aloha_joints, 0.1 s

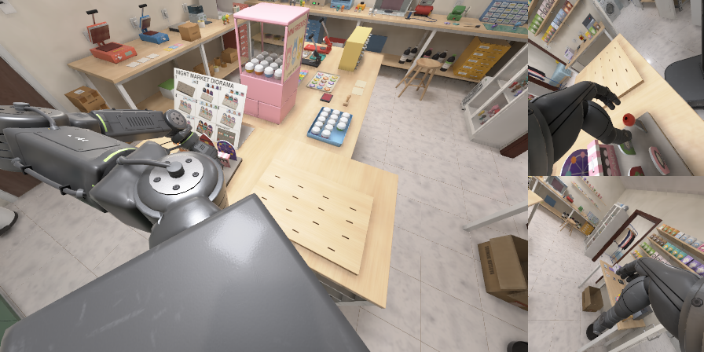R joints 11 103 15 123 78 -57 44, 480 -350 1312, 38 0 -92, 92 0 38, 81, tips 13 -10 103, 18 89 104, 3 90 105, -11 90 102, -24 88 86. L joints 85 130 -116 102 131 -60 -103, 150 521 950, 1 0 -100, -62 79 -1, 47, tips 12 -10 105, 21 -69 105, 6 -69 105, -8 -34 52, -18 -33 47. Torso joints 811. Base. Head 57 54. Camera 91 62 1472, 32 50 -80, 84 -55 0
[1.480, 2.276, -2.031, 1.780, 2.278, -1.052, -1.802, 0.58, 0.012, -0.010, 0.105, 0.021, -0.069, 0.105, 0.006, -0.069, 0.105, -0.008, -0.034, 0.052, -0.018, -0.033, 0.047, 0.197, 1.802, 0.267, 2.142, 1.365, -0.996, 0.762, 1.00, 0.013, -0.010, 0.103, 0.018, 0.089, 0.104, 0.003, 0.090, 0.105, -0.011, 0.090, 0.102, -0.024, 0.088, 0.086, 0.811, 0.000, 0.000, 0.000, 0.994, 0.935]

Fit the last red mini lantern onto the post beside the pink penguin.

[1.461, 2.382, -1.974, 1.737, 2.319, -1.072, -1.765, 0.59, 0.012, -0.009, 0.105, 0.020, -0.069, 0.105, 0.006, -0.070, 0.105, -0.008, -0.034, 0.054, -0.018, -0.033, 0.049, 0.199, 1.801, 0.267, 2.143, 1.365, -0.998, 0.761, 1.00, 0.013, -0.010, 0.103, 0.018, 0.089, 0.104, 0.003, 0.090, 0.105, -0.011, 0.090, 0.102, -0.024, 0.088, 0.086, 0.811, 0.000, 0.000, 0.000, 0.991, 0.935]
